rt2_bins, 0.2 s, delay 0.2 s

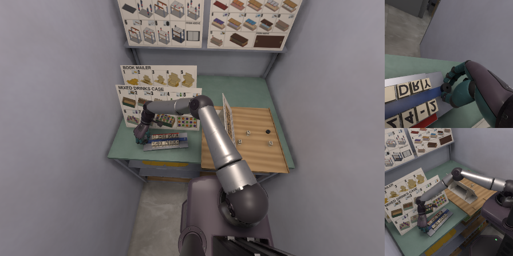R 410 478 46, -3 2 -100, -80 60 4, 22, tips 15 28 124, 24 64 126, 6 66 125, -10 40 66, -21 39 59. Base. Head 3 57. Camera 13 160 842, 54 2 -84, 5 -100 0

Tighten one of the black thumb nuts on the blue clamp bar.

0 127 128 128 127 128 50 244 128 125 129 128 128 128 128 129 129 128 128 126 128 128 128 128 128 128 128 128
